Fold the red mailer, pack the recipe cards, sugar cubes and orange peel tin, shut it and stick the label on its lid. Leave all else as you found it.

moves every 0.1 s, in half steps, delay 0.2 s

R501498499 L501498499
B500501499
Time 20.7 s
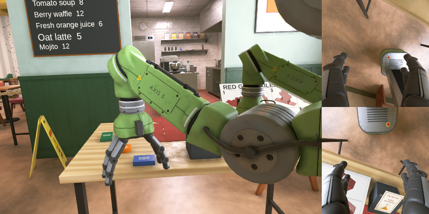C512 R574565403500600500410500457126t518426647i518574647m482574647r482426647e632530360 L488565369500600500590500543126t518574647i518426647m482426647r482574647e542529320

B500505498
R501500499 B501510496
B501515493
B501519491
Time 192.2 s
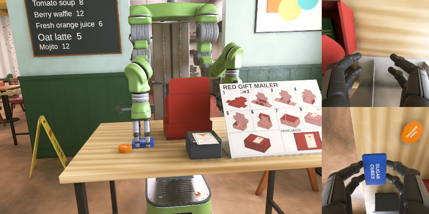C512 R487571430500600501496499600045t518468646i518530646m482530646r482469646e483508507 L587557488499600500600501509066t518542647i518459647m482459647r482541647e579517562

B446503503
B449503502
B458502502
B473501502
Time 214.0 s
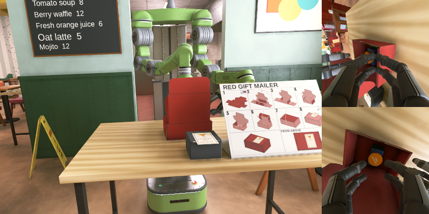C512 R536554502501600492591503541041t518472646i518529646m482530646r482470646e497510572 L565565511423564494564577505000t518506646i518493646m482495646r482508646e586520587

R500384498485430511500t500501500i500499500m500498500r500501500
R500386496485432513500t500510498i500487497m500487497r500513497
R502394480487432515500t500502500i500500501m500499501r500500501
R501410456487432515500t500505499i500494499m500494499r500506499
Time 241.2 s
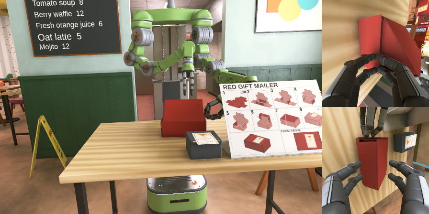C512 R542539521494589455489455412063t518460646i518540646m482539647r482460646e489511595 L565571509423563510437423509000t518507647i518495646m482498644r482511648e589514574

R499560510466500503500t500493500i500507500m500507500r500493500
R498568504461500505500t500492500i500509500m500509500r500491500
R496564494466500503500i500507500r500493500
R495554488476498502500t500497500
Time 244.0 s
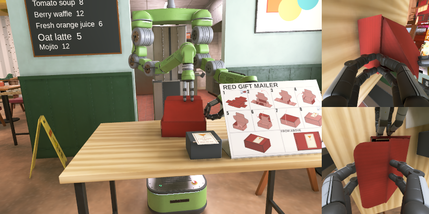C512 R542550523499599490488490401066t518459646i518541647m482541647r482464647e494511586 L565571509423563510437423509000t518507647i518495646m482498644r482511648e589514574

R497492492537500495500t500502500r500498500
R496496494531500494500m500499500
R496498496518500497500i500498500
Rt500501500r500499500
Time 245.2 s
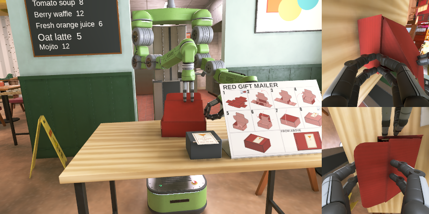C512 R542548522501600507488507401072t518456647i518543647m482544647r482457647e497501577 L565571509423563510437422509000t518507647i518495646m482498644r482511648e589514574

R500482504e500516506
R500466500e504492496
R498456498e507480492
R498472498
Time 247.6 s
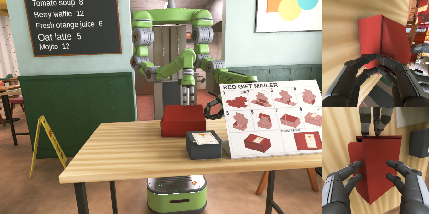C512 R541556513497597475488475404057t518462647i518534647m482535647r482459647e495519584 L565571509423563510437423509000t518507647i518495646m482498644r482511648e590513573

Rr500510499
hold
Rm500499499r500505499
R498500496
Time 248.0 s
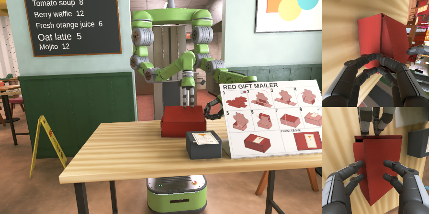C512 R540558513497596471488471405044t518466646i518526646m482526646r482465646e494522586 L565571509423563509437423508000t518507647i518495646m482498644r482511648e590513573

R500486506502500500500t500503500i500501500m500502500r500502500
R501470518504500500500t500501500i500503500m500504501r500499500
R502458528506500498500t500503500i500499500m500500501r500502500
R502448530508500499500t500497500i500509501m500509501r500498500
R502448528510500499500i500508501
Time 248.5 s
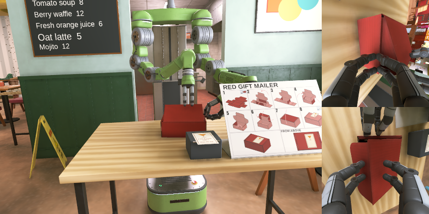C512 R541555515497596472488472405042t518468646i518526646m482526645r482467646e494520586 L565571509423563510437423509000t518507647i518495646m482498644r482511648e589513574

R501468518
Rm500503500
hold
R498500498500500500500 L498500498500500500500
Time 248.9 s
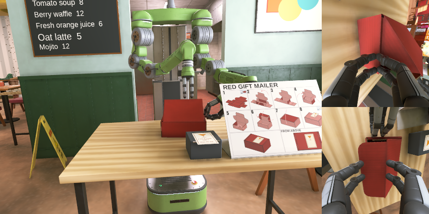C512 R541545521498597477488477403052t518466646i518534647m482534646r482466646e494514587 L565571509423563509437422509000t518507647i518495646m482498644r482511648e590513574

hold
Lt500492497m500504499r500485494
hold
hold
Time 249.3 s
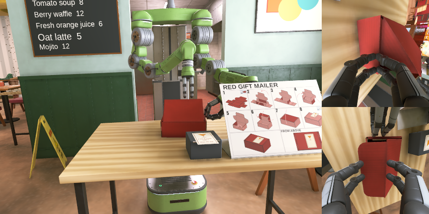C512 R541545521498597477488477403053t518466646i518535647m482535646r482465646e494514587 L565571508423563510438422508000t518506647i518494646m482497644r482509648e590513573

R499490512502500500500 L495514510500500496500
R501480516504500500500 L491524511500498494500t500495498i500505498m500502500r500489496
R501486512 L491526513t500496498i500504498m500501500
R500496504 Lr500487496
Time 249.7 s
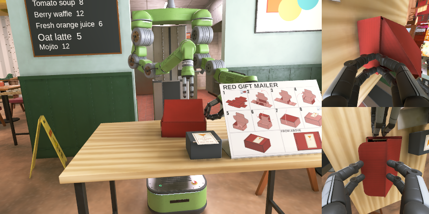C512 R541544522497597478488478403053t518466646i518535647m482535646r482465646e494513587 L565571508423563509437423508000t518505647i518494646m482498645r482510648e589513574

hold
hold
Lt500497498
hold
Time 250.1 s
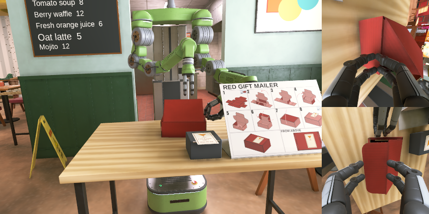C512 R542542523497598479488479403053t518466646i518535647m482535646r482465646e494512587 L565571508423564509437423508000t518505647i518493646m482498645r482513648e589513574

R498498504 Li500504499
hold
hold
R496500502 Li500504498
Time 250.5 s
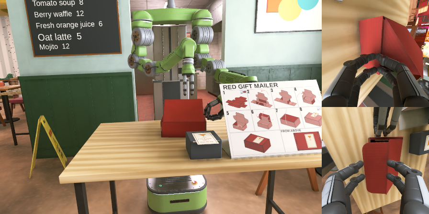C512 R542542524497598479488479403053t518466646i518535647m482535646r482465646e494511588 L565571508423564509437423508000t518506647i518493646m482498645r482513648e589513574

hold
hold
R499502508488500501500 L491510509
R501506516474500502500 L491498507i500503499
R498508522468500503500 L489490507
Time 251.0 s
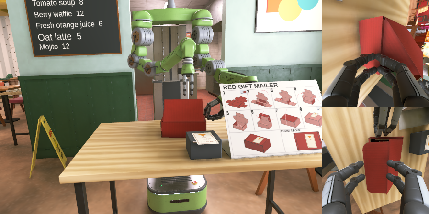C512 R542542524497598479488479403053t518466646i518535647m482535646r482465646e494512588 L565571508423564509437423508000t518506647i518493646m482498645r482512648e589513574

R498510522466500503500 L491484507t500497498
R500522520459500505500 L494492506t500494497i500507497m500507497r500488495
R501534516453500506500 L496504502t500493497i500509496m500509496r500487494
R499534508455500507500 L496514502t500492496i500510495m500511495r500486493
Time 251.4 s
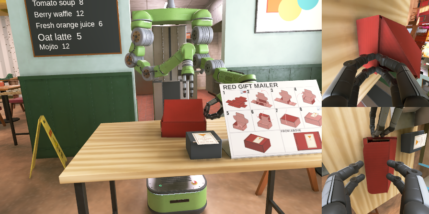C512 R542544527495591458489458410053t518466646i518535647m482535646r482465646e489520596 L564569509424564509436424507000t518506646i518493646m482494646r482506648e588512575

R498528498464500503500 L496518502t500493497i500509496m500509496r500487494
R497520490480500502500 L494524502t500494498i500508497m500507497r500487495
R495510482 L492528501
R496502480 Lt500493497
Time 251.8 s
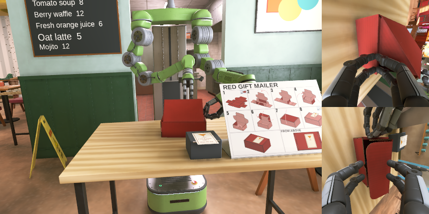C512 R542550528492573432491431428053t518466646i518535647m482535646r482465646e481528602 L564570509424564509436424508000t518505646i518494646m482497645r482509648e589513575

R496494480 L490526503m500504498
R495478482
R495464482
R494454475
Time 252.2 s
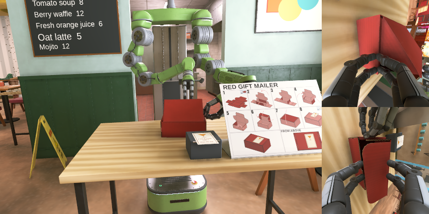C512 R542550525491571430492429430053t518466646i518535647m482535646r482465646e482528602 L564571509423564509437423508000t518507647i518495646m482499645r482511649e589513574

R495448467
R494444455502500500500
R490438445504500498500
R489440435506500498500
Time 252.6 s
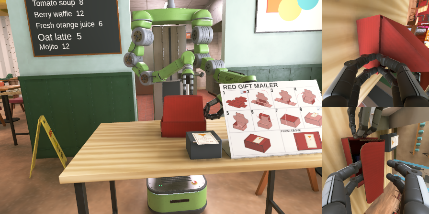C512 R541541520491571430492429430053t518465646i518535647m482535646r482465646e485526600 L564571509423563509437423508000t518507647i518495646m482499644r482511649e589513574

R488446425508500499500t500500501
R487452413512500499500
R487458407514500497500
R486470401516500497500
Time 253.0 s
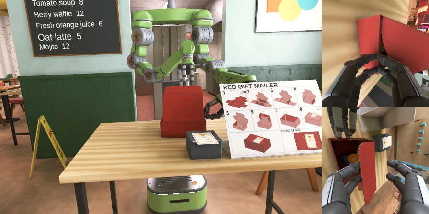C512 R540528507492574433491433427054t518465646i518535647m482535646r482465646e494521591 L564571509423564509437423508000t518507647i518495646m482499644r482511649e589513574

R486482403518500497500
R489492437512500497500
Rt500500499
R496502498
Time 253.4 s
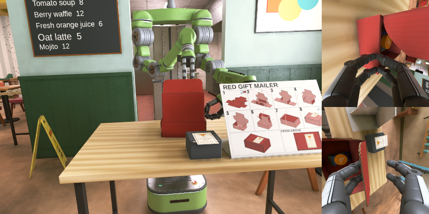C512 R537521487493582443490443419054t518465647i518535647m482535646r482465646e502511573 L564571509423564509437423508000t518507647i518495646m482499644r482511649e589513574

hold
hold
hold
R498504494
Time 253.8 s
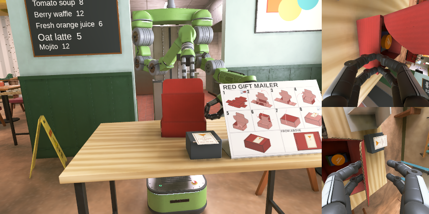C512 R537521484493583445490444418054t518464646i518535647m482535646r482465646e502509571 L564571509423563509437423508000t518507647i518495646m482499644r482512649e589513574

R501506492
hold
hold
hold
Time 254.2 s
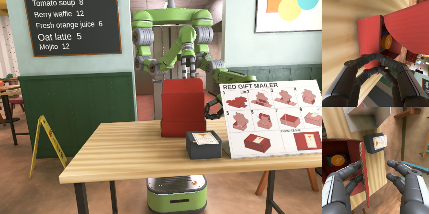C512 R537521484493583444490444418054t518464646i518535647m482535646r482465646e502509571 L564571509423563509437423508000t518507647i518495646m482499644r482512649e589513574

R492506451510500499500
R487512409518500497500
R484520396520500498500
R486530403518500497500
R485536413514500497500t500501501
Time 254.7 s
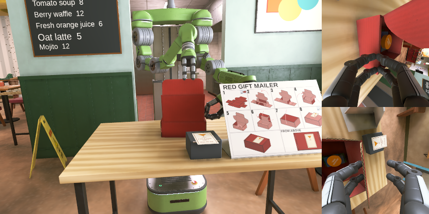C512 R536522475494587450489450414054t518464646i518535647m482535646r482465646e504505563 L564571509423564509437423508000t518507647i518495646m482499644r482512649e589513574

R486540421508498497500
R487544431
R490540447500500498500
R497506492498500500500
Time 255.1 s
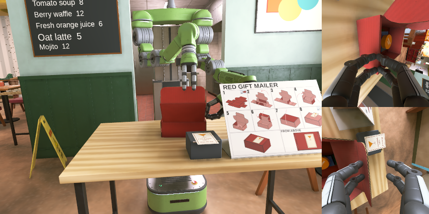C512 R534530456495592461489461409054t518464647i518535647m482535646r482465646e505495546 L564571509423563509437423508000t518508647i518495646m482499644r482512649e589513574

R503470538494500500500
R506454571490500499500t500502499
R507454585488500501500
R509464591488500503500
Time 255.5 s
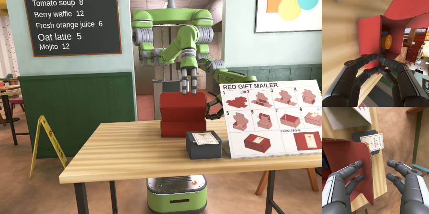C512 R533531454495592460489460409054t518465647i518535647m482535646r482465646e505495546 L564571509423563509437423509000t518508647i518496645m482500644r482512649e589513574

R507476589488500503500
R504488554t500499500
R501496518
hold
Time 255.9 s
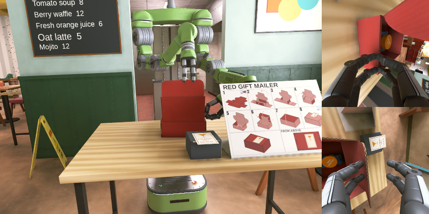C512 R536523473494587450490450414053t518466646i518535647m482535646r482465646e503503562 L564571509423563509437423508000t518508647i518496645m482500644r482512649e589513574

Re505518492
hold
R496502498
R498502504
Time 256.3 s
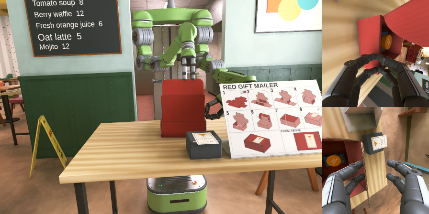C512 R536522476494587450490450414054t518465646i518535647m482535646r482465646e504504563 L564571509423563509437423508000t518508647i518496645m482500644r482512649e589513574

R501500536496500500500
R506500573492500499500
R509508591492500501500
R509512589494500502500
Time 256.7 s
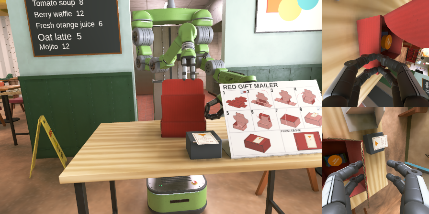C512 R536522477494586450490450414054t518465646i518535647m482535646r482465646e503506566 L564571509423563509437423508000t518508647i518496645m482500644r482512649e589513574

R508504579504502500500
R505492567516502499500e498490520
R505476544530500496500e509456487
R502466522541500495500
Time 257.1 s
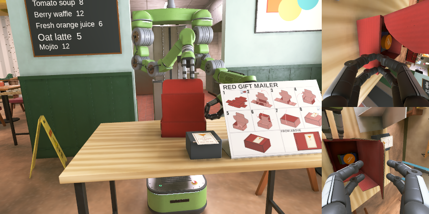C512 R539523498494584446490446417054t518465646i518535647m482535646r482465646e499511580 L564571509423563509437423508000t518508647i518495645m482500644r482512649e589513574

R498474506528500496500 Le493524511
R496494500
hold
hold
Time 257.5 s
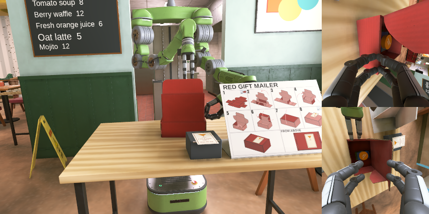C512 R540517506496594465489465407054t518465646i518535647m482535646r482465646e501501577 L564571509423563509437423509000t518508647i518496645m482500644r482512649e589513574

hold
hold
R496500498
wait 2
R496502498
hold
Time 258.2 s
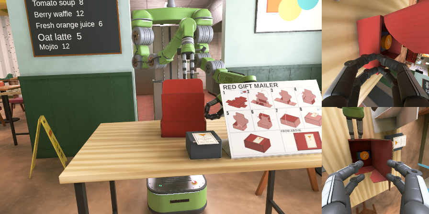C512 R540517506496594466489465407054t518465646i518535647m482535646r482465646e501500577 L564571509423563509437423508000t518508647i518496645m482500644r482512649e589514574

hold
R493486459516500499500
R486476419532500497500
R484482400535500495500
R484498400533500495500
R485510411527500494500
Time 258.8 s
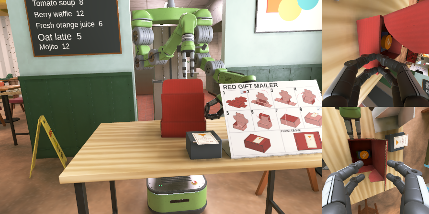C512 R539514498497597477488477403054t518465646i518535647m482535646r482465646e503491567 L564571509423564508437423508000t518507647i518495646m482500644r482512649e589514574

R488522425520500496500
R492536455510498497500
R495542486
R499534516
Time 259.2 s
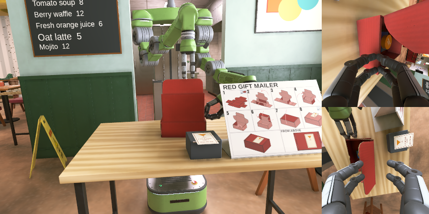C512 R536516480499600499488499401054t518465646i518535647m482535646r482465646e505477546 L564571509423564509437423509000t518508647i518495645m482500644r482512649e589514574

R501518540
R504512550
R504512552
R505522565
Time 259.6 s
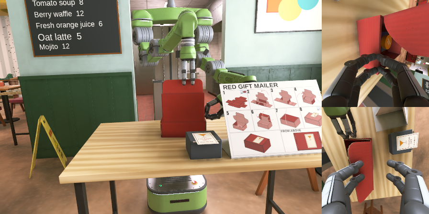C512 R536523481500600500488500401054t518465646i518535647m482535646r482465646e504482549 L564571509423563509437423509000t518508647i518496645m482500644r482512649e589514574

R508534579
R508550581e487548563 Le493508508
R506562573
R503572558
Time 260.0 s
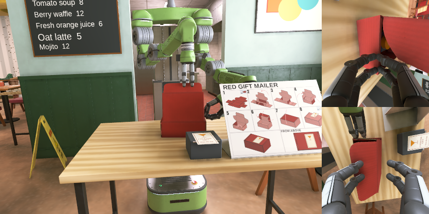C512 R538527497501600499488499401053t518465646i518535647m482535646r482465646e502488562 L564571509423563509437423508000t518508647i518496645m482500644r482512649e589514574

R503574544r500500501
R500554526
hold
hold
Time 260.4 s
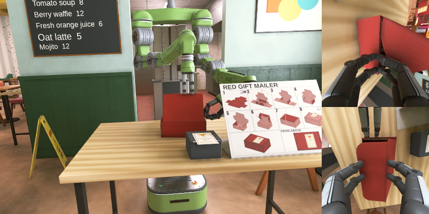C512 R540541511500600499488499401054t518465646i518536647m482536646r482465646e499499573 L564571509423563509437423508000t518508647i518495645m482500644r482512649e589514574

R498502498
hold
R498510502492500501500i500499500
R499518508480500502500
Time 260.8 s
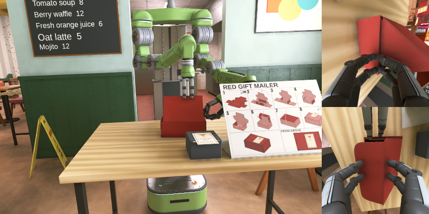C512 R540544512500600500488500401054t518465646i518535647m482535646r482464647e498501574 L564571509423563509437423508000t518508647i518496645m482500644r482512649e589514574

R499522512474500502500
R499522512472500504500r500501499
R499528512470500504500
R499532510466500503500
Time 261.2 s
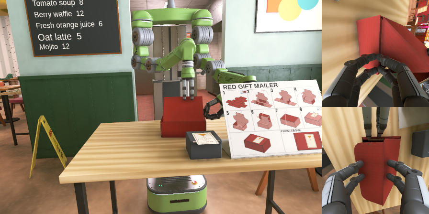C512 R540547514499599487488487402054t518465646i518535647m482535646r482464647e496507580 L564571509423563509437423508000t518508647i518496645m482500644r482512649e589514574

R498536506468500503500r500501500
R498536504472500504500
R498532502478500502500
R498528500482500503500
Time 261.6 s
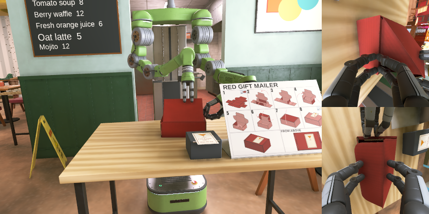C512 R540553516496593464489463408054t518465646i518535647m482535646r482465646e491517591 L564571509423563509437423508000t518508647i518495645m482500644r482512649e589514574

R498518498488500501500
hold
R496504496
R496504496
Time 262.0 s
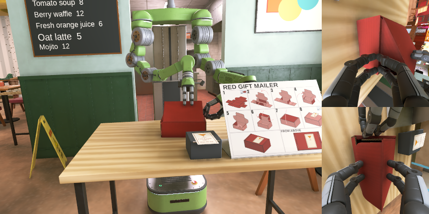C512 R540558516494587451490451414054t518465646i518535647m482535646r482465646e488522596 L564571509423563509437423508000t518508647i518496645m482500644r482512649e589514574

Rt500500501r500501501
hold
R497502492498500500500
R497504488
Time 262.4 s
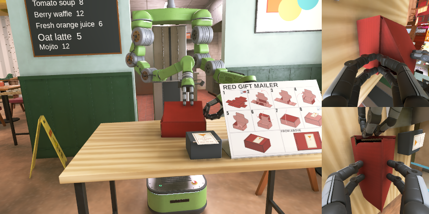C512 R540558516494587451490450414054t518465646i518535647m482535646r482465646e488522596 L564571509423563509437423508000t518508647i518496645m482500644r482512649e589514574

R497506492496500500500
R498508498494500502500
R498514502490500501500
R498520504486500501500t500500499r500501499
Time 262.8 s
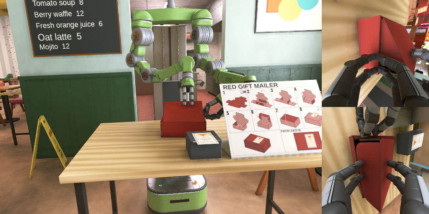C512 R540558515494586449490449415054t518465647i518535647m482535646r482465647e488522596 L564571509423563509437423508000t518508647i518496645m482500644r482512649e589514574

R498516502490500501500r500500499
hold
hold
R498506502514500497500i500501500
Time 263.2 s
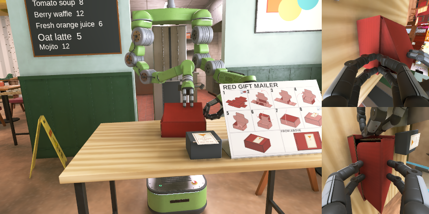C512 R540561516493582443490442419054t518465646i518535647m482535646r482466646e485524598 L564571509423563509437423508000t518508647i518495645m482500644r482512649e589514574

R499506508530500496500
R499508510541500495500
R499510508547500494500i500499500m500498500
R500514506549500494500i500498500
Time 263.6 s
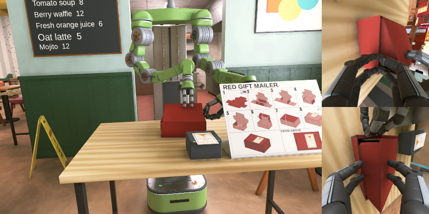C512 R540562517494587451490451414055t518465646i518536647m482536646r482466646e487523596 L564571509423564509437423508000t518508647i518496645m482500644r482512649e589514574

R500516504547500494500i500497500m500497500r500499500
R498518502537500495500
R498520502524500498500i500497500m500497500
R498522502514500499500m500497500
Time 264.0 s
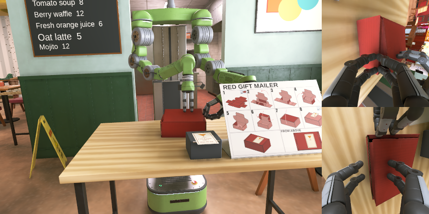C512 R541565520498599484488484402055t518465646i518536647m482536647r482465646e493517587 L564571509423563509437423508000t518508647i518496645m482500644r482512649e589514574

R498522500508500499500m500498500
R498516498m500501500
R496512498
R496508500
